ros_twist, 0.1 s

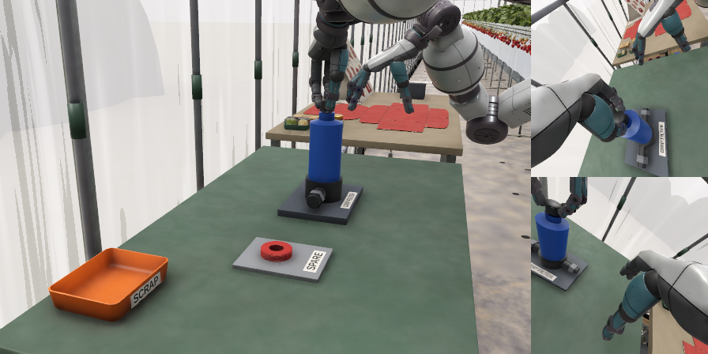R 669 -180 954, 0 0 -100, 100 0 0, 119, tips 21 -14 152, 30 130 154, 6 130 155. L 761 57 997, -1 1 -100, -52 86 2, 22, tips 20 -36 152, 33 -79 154, 9 -79 153. Base. Camera 556 1124 1171, 29 -91 -31, -95 -31 1

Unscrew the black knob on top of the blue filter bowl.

right_twist: {linear: {x: 0.000, y: 0.000, z: 0.000}, angular: {x: 0.00, y: 0.00, z: 0.00}}
right_gripper: {position: 0.119}
right_thumb: {thumb_x: 0.000, thumb_y: 0.000, thumb_z: 0.000}
right_index: {index_x: 0.000, index_y: 0.000, index_z: 0.000}
right_middle: {middle_x: 0.000, middle_y: 0.000, middle_z: 0.000}
left_twist: {linear: {x: -0.002, y: 0.004, z: 0.002}, angular: {x: 0.06, y: 0.00, z: 1.25}}
left_gripper: {position: 0.007}
left_thumb: {thumb_x: 0.000, thumb_y: 0.000, thumb_z: 0.000}
left_index: {index_x: 0.000, index_y: 0.000, index_z: 0.000}
left_middle: {middle_x: 0.000, middle_y: 0.000, middle_z: 0.000}
cmd_vel: {linear: {x: 0.000, y: 0.000}, angular: {z: 0.00}}
